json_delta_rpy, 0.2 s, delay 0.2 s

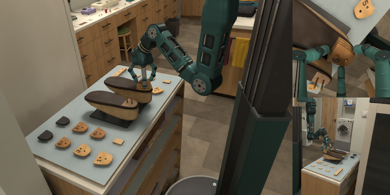R 328 -178 144, 0 1 -100, -93 36 0, 58, tips 0 -37 151, 33 19 152, -32 19 152. Base. Camera 243 709 664, 7 -82 -57, -100 -5 -5

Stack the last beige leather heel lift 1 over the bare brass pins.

{"arm": {"position": {"x": 0.0, "y": 0.0, "z": 11.7}, "grip": 0.49}}
